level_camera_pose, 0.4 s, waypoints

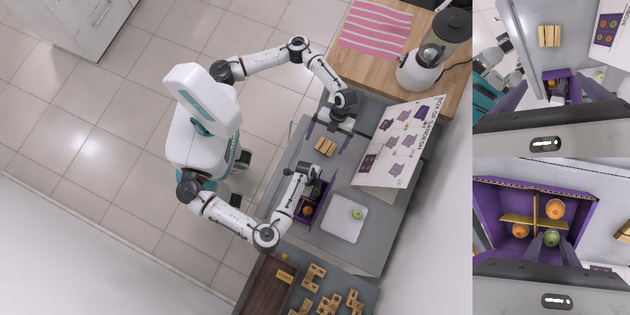R 209 1494 286, 27 95 -14, 46 0 89, 42. L 235 1337 454, -16 94 -30, 89 1 -46, 128. Base. Camera 2388, -9 95 29, 100 9 0
R552873322527595486546500589042 L559834364484594470589501454128 B500500500

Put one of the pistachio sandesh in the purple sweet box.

R552878321528595486546500589057
